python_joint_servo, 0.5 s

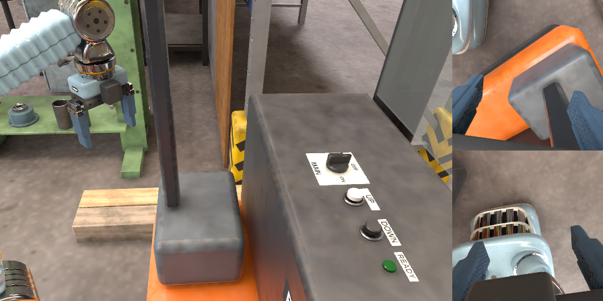R joints -22 10 2 68 -20 109 19, 424 -203 839, 0 0 -100, 0 -100 0, 94. L joints 75 -26 -4 76 -6 110 -81, 67 489 866, 0 0 -100, 0 100 0, 94. Torso joints 163. Camera 623 171 1267, -50 63 -60, 77 64 3
right.servo_j([-0.382, 0.169, 0.035, 1.195, -0.344, 1.905, 0.324])
right.gripper.move(0.094)
left.servo_j([1.308, -0.457, -0.061, 1.326, -0.103, 1.926, -1.420])
left.gripper.move(0.094)
torso.move(0.163)

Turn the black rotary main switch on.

right.servo_j([-0.378, 0.168, 0.039, 1.200, -0.345, 1.903, 0.326])
left.servo_j([1.308, -0.459, -0.062, 1.334, -0.104, 1.921, -1.420])
torso.move(0.183)
